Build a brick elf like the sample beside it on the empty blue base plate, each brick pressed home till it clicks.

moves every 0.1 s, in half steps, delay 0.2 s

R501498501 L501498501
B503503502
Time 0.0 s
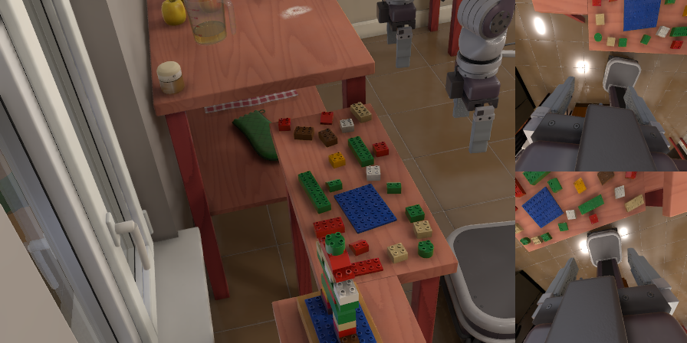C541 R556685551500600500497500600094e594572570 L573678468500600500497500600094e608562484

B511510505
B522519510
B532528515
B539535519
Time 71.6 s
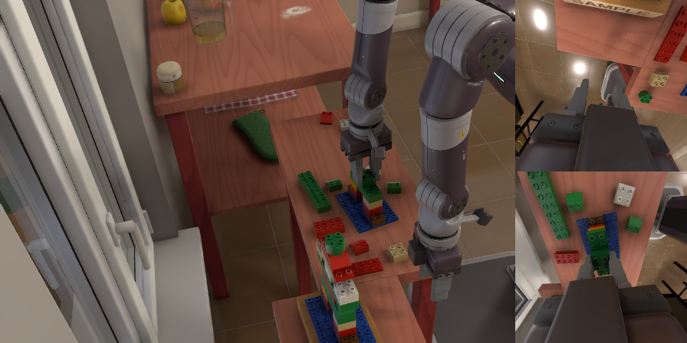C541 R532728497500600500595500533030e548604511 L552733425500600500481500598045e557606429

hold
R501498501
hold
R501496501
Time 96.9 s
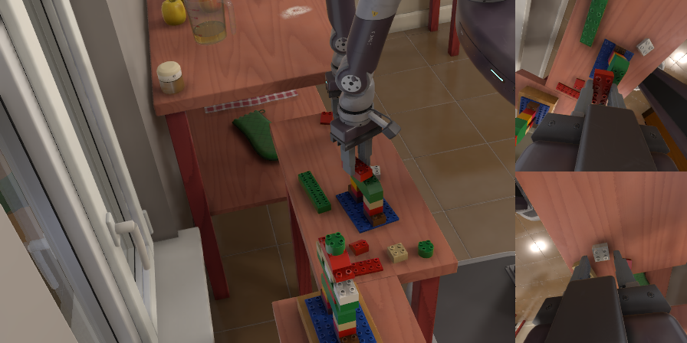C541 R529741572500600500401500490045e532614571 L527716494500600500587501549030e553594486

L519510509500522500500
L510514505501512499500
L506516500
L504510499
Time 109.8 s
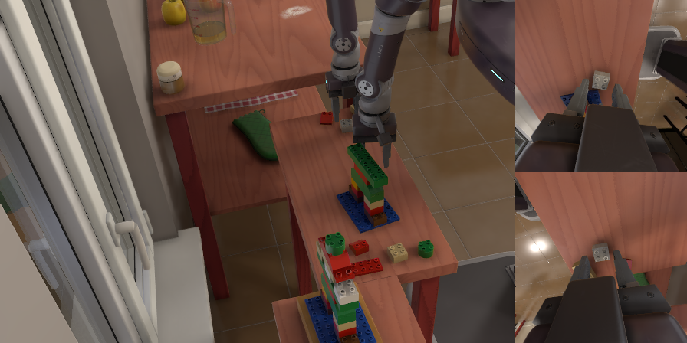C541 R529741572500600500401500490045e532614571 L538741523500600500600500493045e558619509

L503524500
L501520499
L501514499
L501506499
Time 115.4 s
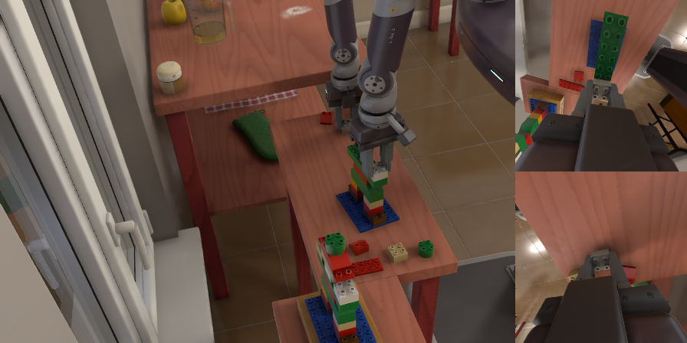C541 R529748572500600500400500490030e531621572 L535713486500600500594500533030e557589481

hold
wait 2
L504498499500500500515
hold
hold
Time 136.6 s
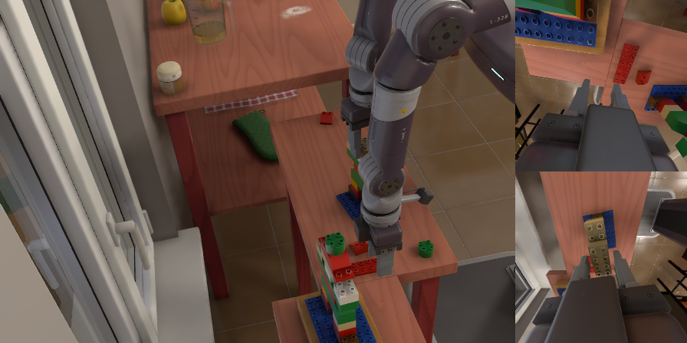C541 R532708497500600500594500535045e554586515 L530733441500600500482500598041e548608446

R499464520500504500500 L480506529
R491458549500512500500 L468512545
R485474576500516500500 L465518551
R484506593501518499500 L471524543
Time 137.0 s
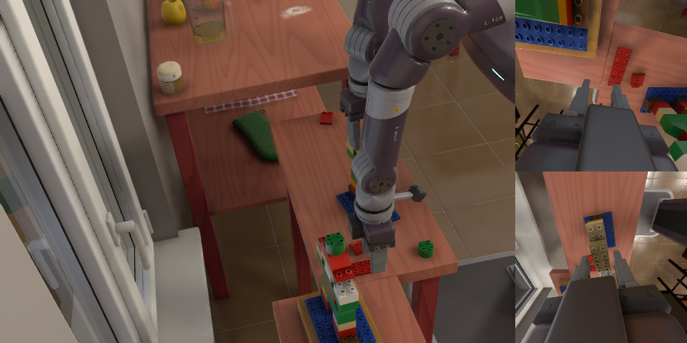C541 R532703500500600500594501533045e555583517 L527734445500600500482500598041e547609449

R484530598501518499500 L480524526
R483540600500518500500 L491520511
R483542600501518501500 L500512503
R484542601501518501500
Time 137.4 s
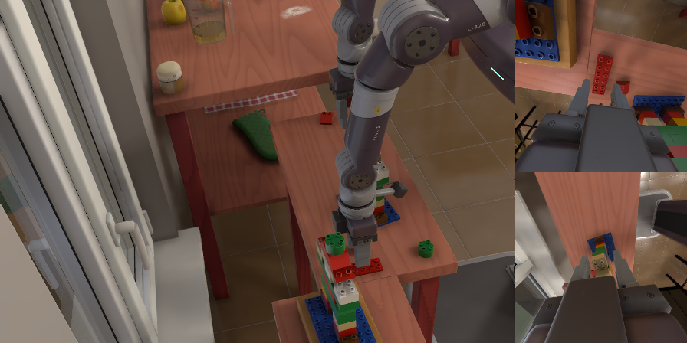C541 R527706522500600499598500519045e548582532 L521740453501600500482500598041e544616456

R484540601501518501500
R483540600501518501500
R483542600503518500500
R483542600503520500500
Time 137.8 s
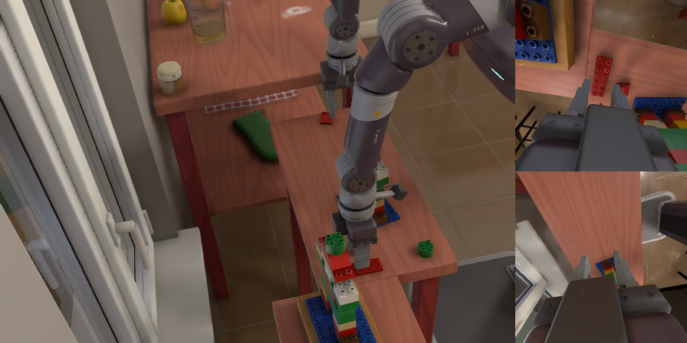C541 R523715543500600499600500505045e539589546 L521740453500600500482500598041e544617456

R483542600501520501500
R483540600501518501500
R483544597500518500500
R483550591500518500500
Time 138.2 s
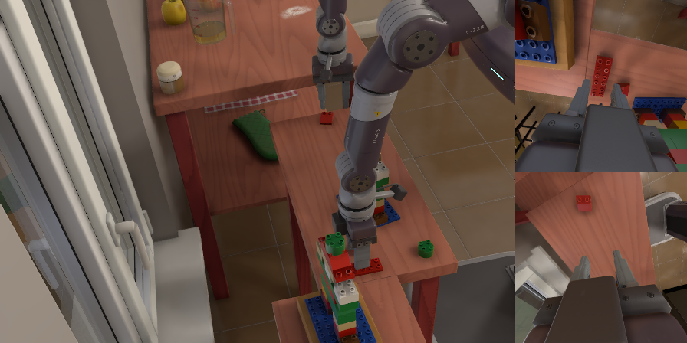C541 R519724564500600500600500491045e534598563 L521740453500600500482500598041e544617456

R485554576501516501500 L501500499
R492556551501514501500
R497550527501510501500
R501536510501506501500
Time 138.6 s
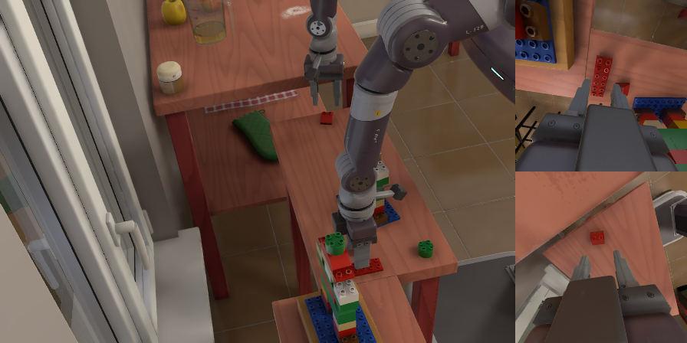C541 R516736580501600499598499479045e532610576 L521740453500600500482500598041e544617456

R503520503501504501500
hold
hold
R501498499
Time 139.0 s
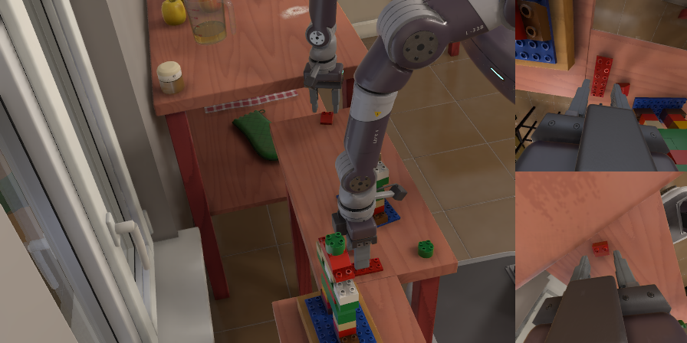C541 R516741582500600499597500475045e532615578 L521740453500600500482500598041e544617456

hold
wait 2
R503498497 L503498497
R502498496
hold
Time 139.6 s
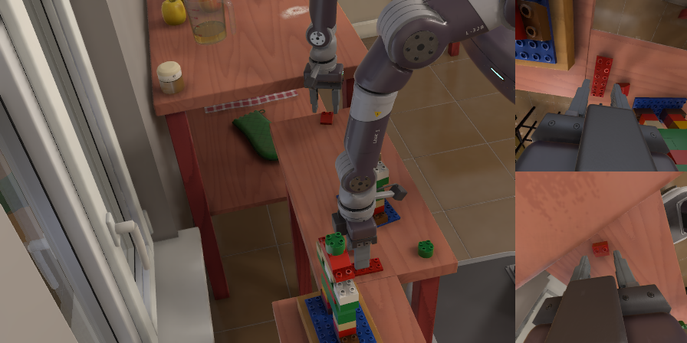C541 R516741582500600500597500476045e532615577 L521740453500600500482500598041e544617456

L501500499
hold
L501500499
L503510500
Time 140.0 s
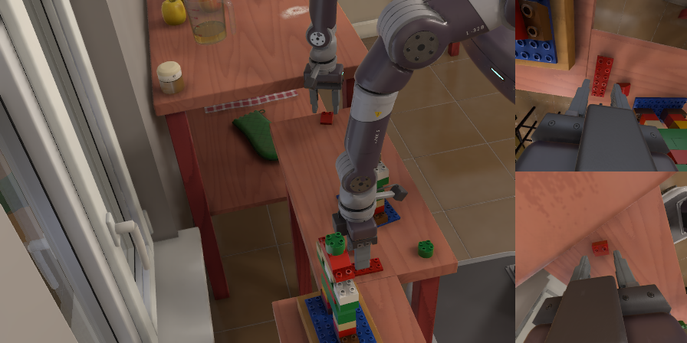C541 R516741581500600500597500476045e531615577 L521741452500600500482500598041e544617456

L503524500
L501532499
L501532499
L501524499
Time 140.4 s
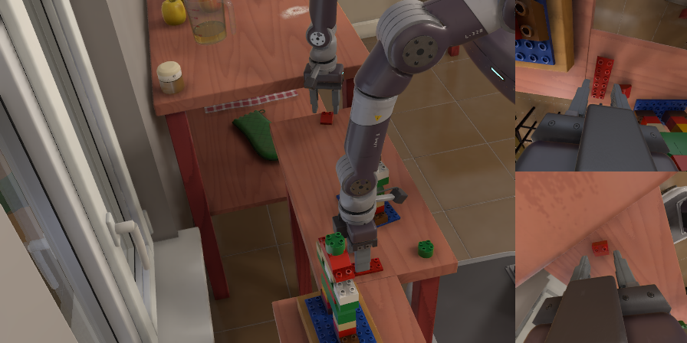C541 R516741581500600500597500476045e531615577 L521744452500600500482500598041e543622455

L503516500
L501508499
hold
hold
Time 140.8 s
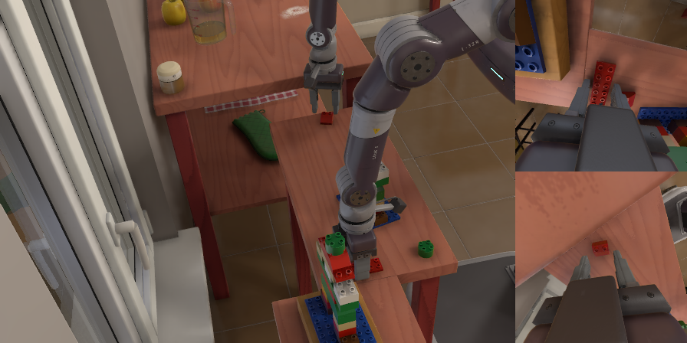C541 R516741581500600500597500476045e531615577 L521749452500600500482500598041e543626455

L503498500501500501460
hold
hold
hold
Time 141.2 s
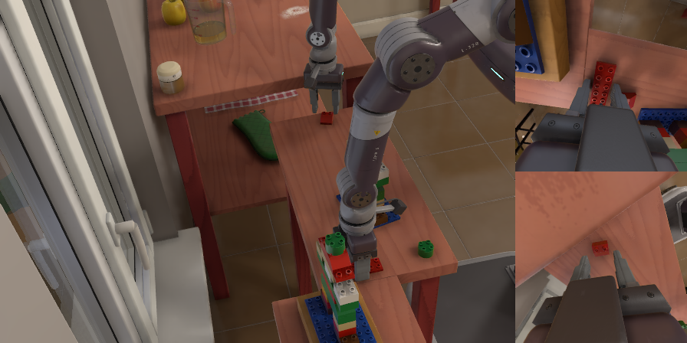C541 R516741581500600500597500476045e531615577 L521750452500600501482499598030e543626455

L501496499
L501484501
L503466503499502501500
L504450510500514500500
L506440516499528499500
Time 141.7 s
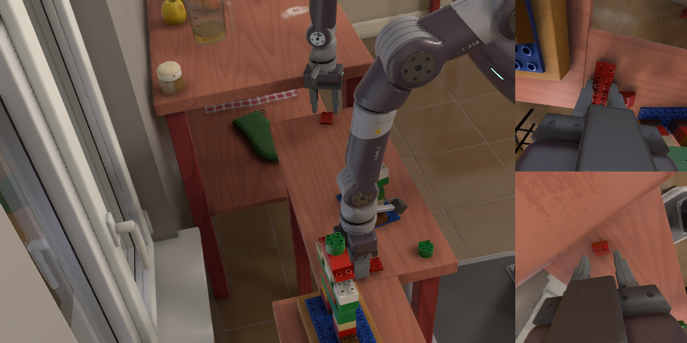C541 R516741581500600500597500476045e531615577 L521747453499600500482499598030e543622456

L509436522499534499500
L509434524500536500500
L507434526501538499500
L509436527501540499500
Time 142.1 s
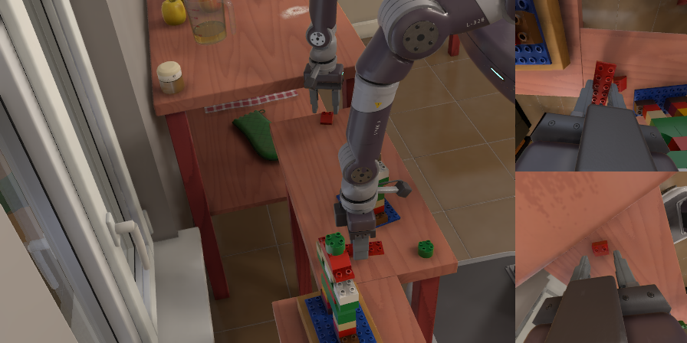C541 R516741581500600500597500476045e531615577 L522734456499600499503501600030e545609459

L509436527501540499500
L507436529500538500500
L507438529500538500500
L510438532499538499500
